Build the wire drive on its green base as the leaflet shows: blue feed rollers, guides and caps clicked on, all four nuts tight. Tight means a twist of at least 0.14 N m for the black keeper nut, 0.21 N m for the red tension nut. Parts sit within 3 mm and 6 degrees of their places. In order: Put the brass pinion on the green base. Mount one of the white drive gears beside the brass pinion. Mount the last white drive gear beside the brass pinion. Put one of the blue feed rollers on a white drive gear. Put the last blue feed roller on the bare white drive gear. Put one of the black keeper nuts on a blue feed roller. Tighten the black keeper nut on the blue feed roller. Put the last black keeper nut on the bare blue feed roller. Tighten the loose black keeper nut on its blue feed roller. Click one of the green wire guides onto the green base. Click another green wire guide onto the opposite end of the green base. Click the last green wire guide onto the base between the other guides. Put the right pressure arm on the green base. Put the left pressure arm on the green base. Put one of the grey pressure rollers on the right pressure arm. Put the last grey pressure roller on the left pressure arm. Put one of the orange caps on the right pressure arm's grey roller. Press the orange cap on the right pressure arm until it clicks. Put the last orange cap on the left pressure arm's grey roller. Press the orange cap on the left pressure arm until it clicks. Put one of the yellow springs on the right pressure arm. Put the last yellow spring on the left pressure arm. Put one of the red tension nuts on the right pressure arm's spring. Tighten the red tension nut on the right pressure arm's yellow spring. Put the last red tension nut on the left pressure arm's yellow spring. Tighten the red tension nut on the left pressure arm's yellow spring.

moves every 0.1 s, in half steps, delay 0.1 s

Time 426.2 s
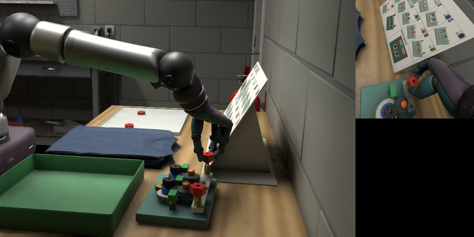C514 R522580495500600500578500562023t515526624i523563625m506565625r490543556l478542551e418513495

R499506502
R497510501
R497510501
hold
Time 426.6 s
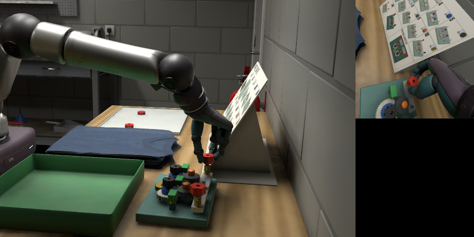C514 R522581495500600500578500562023t515526624i523563625m506565625r490543556l478542551e418513494

hold
R497502501502524501500
R497502501502550501500
R497502501500584500500
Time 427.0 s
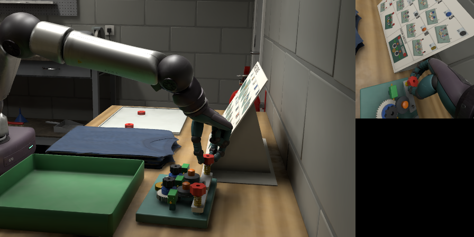C514 R522581495500600500582500557023t514526624i523563625m506565625r490543556l478542551e417513495

R499504502500606500500
R499504502498618499500
R497504501498620499500
R498504499498620499500
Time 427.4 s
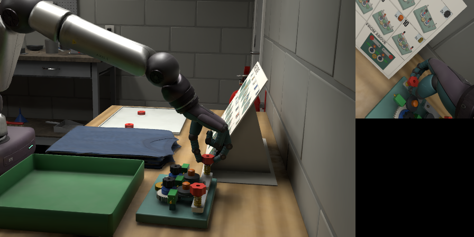C514 R522582495499600500600501501023t513526624i523563625m506565624r490543556l478542551e414500507

R496504498500620500500
R496502498498622499500
R496502498498624499500
R496500498496626500500
